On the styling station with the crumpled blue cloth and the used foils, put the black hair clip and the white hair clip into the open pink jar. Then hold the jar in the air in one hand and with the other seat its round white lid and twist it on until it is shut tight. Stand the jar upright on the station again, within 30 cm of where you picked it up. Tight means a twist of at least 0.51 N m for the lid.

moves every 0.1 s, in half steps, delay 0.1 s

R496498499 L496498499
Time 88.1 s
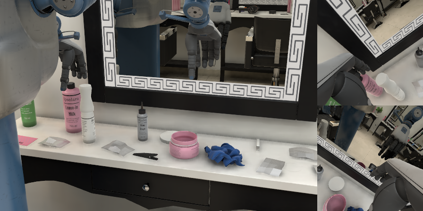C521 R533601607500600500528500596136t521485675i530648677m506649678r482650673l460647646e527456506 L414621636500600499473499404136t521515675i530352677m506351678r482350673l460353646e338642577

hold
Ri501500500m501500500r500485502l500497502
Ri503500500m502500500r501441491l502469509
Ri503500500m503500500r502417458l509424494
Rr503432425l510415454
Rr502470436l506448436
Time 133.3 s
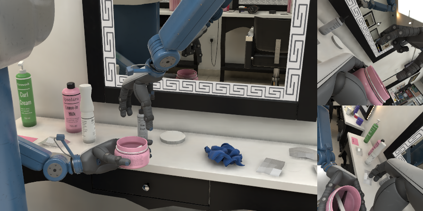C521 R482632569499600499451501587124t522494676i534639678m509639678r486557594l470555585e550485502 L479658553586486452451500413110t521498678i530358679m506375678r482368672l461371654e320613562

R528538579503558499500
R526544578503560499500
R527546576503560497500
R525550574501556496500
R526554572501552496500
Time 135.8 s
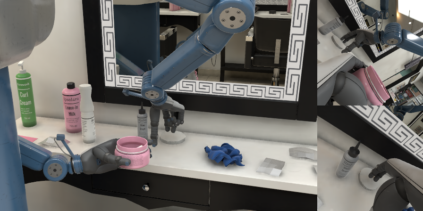C521 R502674623500600500543500590124t522494676i534639678m509639678r486557594l470555585e550538538 L479658553586486452451500413110t521498678i530358679m506375678r482368672l461371654e320613562

R501502509
R501502509
R502502507
R501502509
R501502509
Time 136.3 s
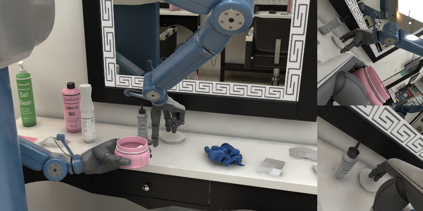C521 R503675625500600500543500590124t522494676i534639678m509639678r486557594l470555585e549539539 L479658553586486452451500413110t521498678i530358679m506375678r482368672l461371654e320613562

R500504506
R499506502
R496508499
R496508499
R497506497
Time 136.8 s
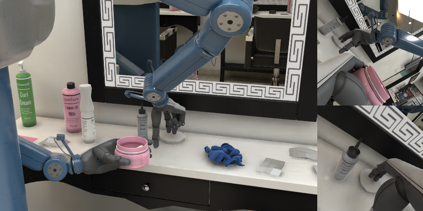C521 R503677626500600500543500590124t522494676i534639678m509639678r486557594l470555585e549540540 L479658553586486452451500413110t521498678i530358679m506375678r482368672l461371654e320613562

R499506497
R499508497
R498508499
R498506499
R498498499
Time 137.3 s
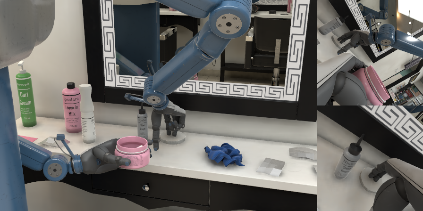C521 R503679626500600500543500590123t522494676i534639678m509639677r486557594l470555585e548542541 L479658553586486452451500413110t521498678i530358679m506375678r482368672l461371654e320613562

hold
Rm500501500
hold
R496496499
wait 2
R498500499499500502500
